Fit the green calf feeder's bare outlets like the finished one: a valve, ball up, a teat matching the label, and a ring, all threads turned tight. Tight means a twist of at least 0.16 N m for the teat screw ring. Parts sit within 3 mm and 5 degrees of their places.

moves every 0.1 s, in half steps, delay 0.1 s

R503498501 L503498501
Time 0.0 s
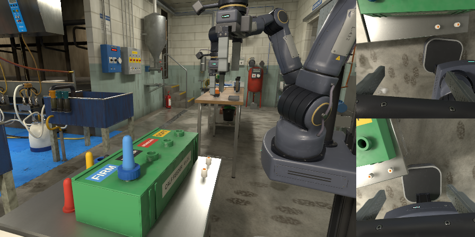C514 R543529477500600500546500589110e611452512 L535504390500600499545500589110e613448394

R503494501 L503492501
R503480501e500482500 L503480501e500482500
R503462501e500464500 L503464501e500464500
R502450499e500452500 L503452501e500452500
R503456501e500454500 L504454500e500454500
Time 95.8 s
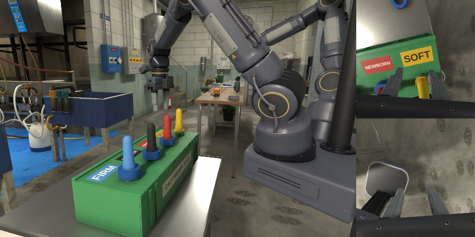C514 R594536521500600500547500588042e653443483 L482545461501600500557500582046e512455396

L407564526501438502500e452566554
L407566526500438500500e452574554
L407566526501438502500e457580555
L409564525501436502500e463584557
L415560524501438502500e468588554
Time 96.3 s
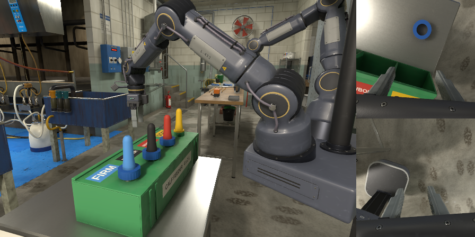C514 R594536521500600500547500588042e654443483 L458562467501600500505500600073e500472409

L433546519501450502500
L452532512501464502500
L476516506501480502500
hold
hold
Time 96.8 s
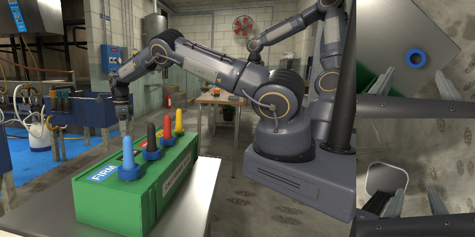C514 R594536521500600500547500588042e654443483 L442573472500600500466500594073e495488419

hold
L502498499500500500500
hold
L502506499
L502518499
L500538500
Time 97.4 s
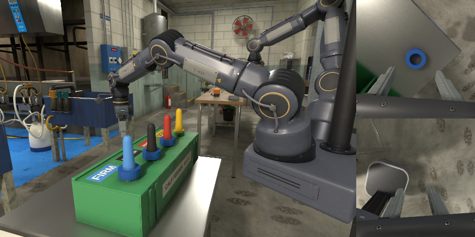C514 R594536521500600500547500588042e654443483 L442574472500600500465500594073e495489419

L500556500
L500568500
L502566499
L502556499500500500500
L504542498
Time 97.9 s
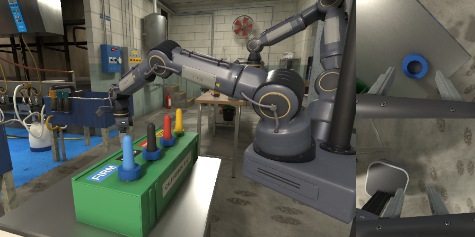C514 R594536521500600500547500588042e654443483 L442588472500600500465500594073e493497421

L502522499
L502508499
hold
hold
L502498499500500500471
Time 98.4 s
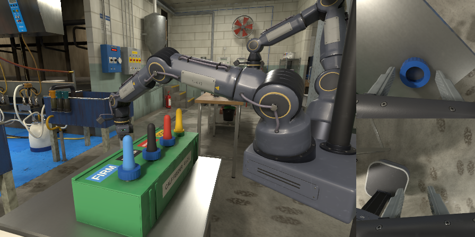C514 R594536521500600500547500588042e654443483 L442594472500600500465500594073e492501422

hold
hold
hold
hold
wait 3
L504488498500496500500
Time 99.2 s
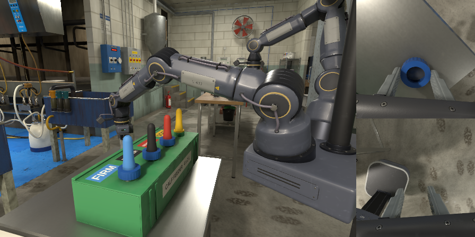C514 R594536521500600500547500588042e654443483 L442594472500600500465500594053e492501422

L505468497500490500500
L511442496500482500500
L522418495500474500500
L535404492500470500500
L542398493500468500500e526418477
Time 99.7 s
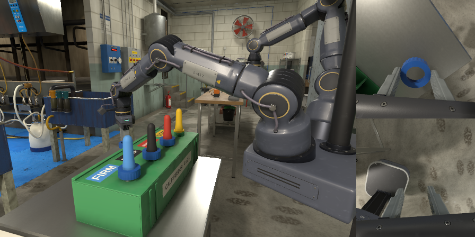C514 R594536521500600500547500588042e654443483 L445581472500600500452500588053e494492421

L551400488499466498500
L559404486499466498500
L567412481499466498500
L575418479500468500500
L582422476500468500500
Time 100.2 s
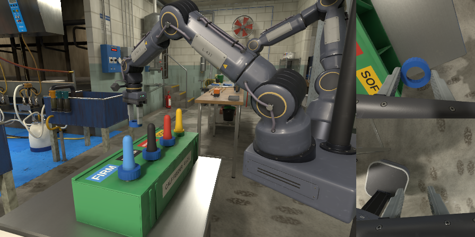C514 R594536521500600500547500588042e654443483 L459557468500600500428500569053e504469413

L586428474499468498500
L589434472499466498500
L591436471499466498500
L591442471499468498500
L596444471499466498500
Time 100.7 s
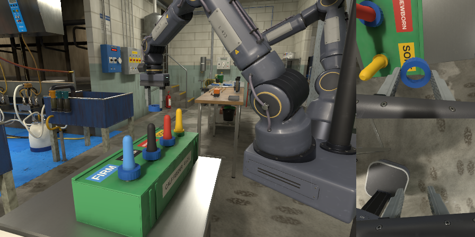C514 R594536521500600500547500588042e654443483 L481540462500600500411500545053e519451402

L593456470498466501500
L585472472498468501500
L565496478499472498500
L541518487499476498500
L518522495500484500500
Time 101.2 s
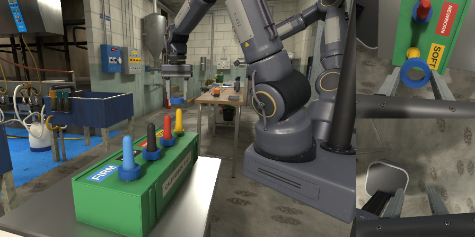C514 R594536521500600500547500588042e653443483 L502533455500600500402500519053e531442391

L506514499
hold
L501498497
hold
hold
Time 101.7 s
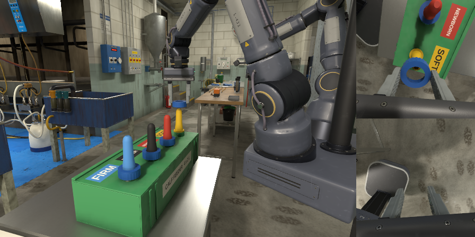C514 R594536521500600500547500588042e653443483 L503536455500600500401500514053e531442391

L501520497500494500500
L501544497500488500500
L501572497500480500500e477514529
L501588497500474500500
L501586497502470499500
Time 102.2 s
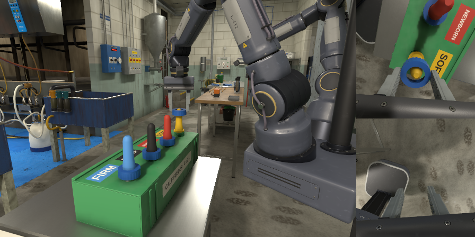C514 R594536521500600500547500588042e653443483 L503546455500600500400500504053e529443394

L502568499500472500500
L501546497500476500500
L502528499501484502500
L501516497501490502500e504502516
L502510499500504500500e506502515
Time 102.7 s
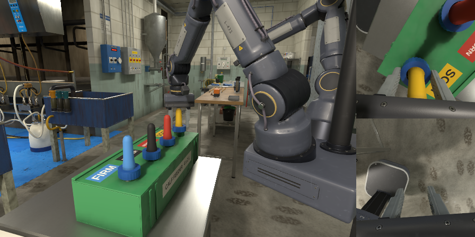C514 R594536521500600500547500588042e654443483 L503561455500600500401500484053e525447403

L502504499500546500500
L502500499502590499500
L502500499502614499500
L502500499502618499500
L502500499500616500500
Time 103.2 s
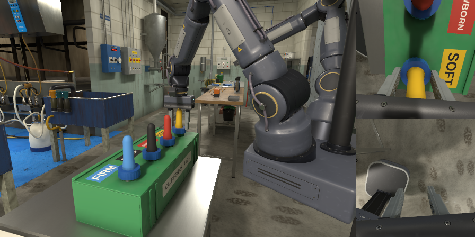C514 R594536521500600500547500588042e654443483 L503562455500600500410500544053e523448402

L502500499500618500500
L502500499502618499500e473514483
L502500499502618499500
L502502499502618499500
L502502499500620500500
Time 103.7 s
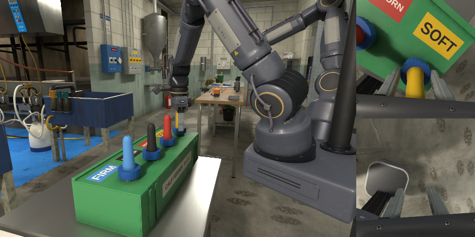C514 R594536521500600500547500588042e654443483 L503562455500600500492500600053e518451398

L502502499502620499500
L502502499502616499500
L502502499502618499500e475516484
L502502499503616501500
L502502499502620499500
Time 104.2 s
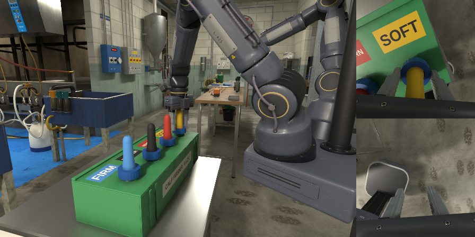C514 R594536521500600500547500588042e653443483 L503562455500600499582500557053e513454395

L502502499502616499500
L502502499502616499500
L502502499502616499500e475522484
L502502499501620497500
L502502499501618497500
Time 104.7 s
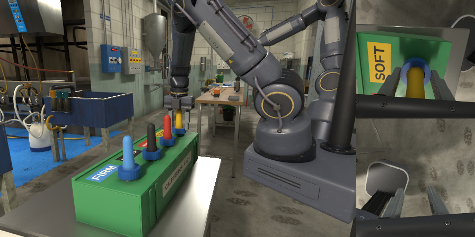C514 R594536521500600500547500588042e653443483 L503562455500600500590500457053e508458391

L501502497502616499500
L501502497502616499500
L501502497500618500500e475526488
L501502497500618500500
L501502497500616500500
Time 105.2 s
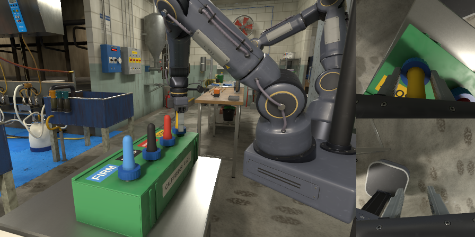C514 R594536521500600500547500588042e654443483 L503562455500600500509500400053e503463388

L501502497500614500500
L501502497500590500500
L501502497500558500512e486518492
L501502497500530500500
hold
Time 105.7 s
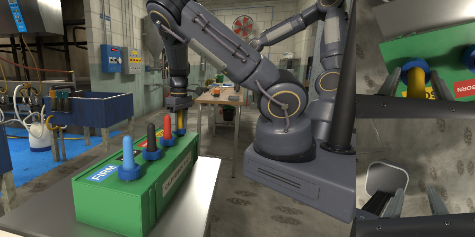C514 R594536521500600500547500588042e654443483 L503562455500600500437500422053e498468385

hold
L504500498
hold
hold
hold
